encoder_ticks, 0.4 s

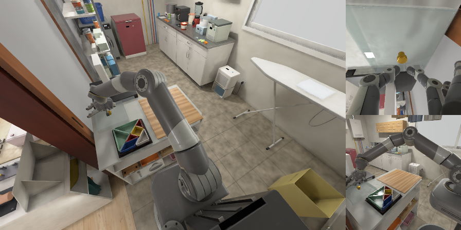R joints -5 57 40 75 -72 44 -39, 774 358 116, 45 16 -88, -9 99 14, 16, tips 0 -20 176, 30 124 157, 0 19 178, -30 119 162. Torso joints 792. Base. Camera 10 127 814, 57 -24 -78, -39 -92 0
1992,2698,2499,2903,1225,2548,1601,16,0,-20,176,30,124,157,0,19,178,-30,119,162,792,0,0,2048

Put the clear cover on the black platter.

1989,2705,2493,2902,1222,2540,1609,45,0,-35,176,30,124,157,0,33,178,-30,121,160,792,0,0,2048
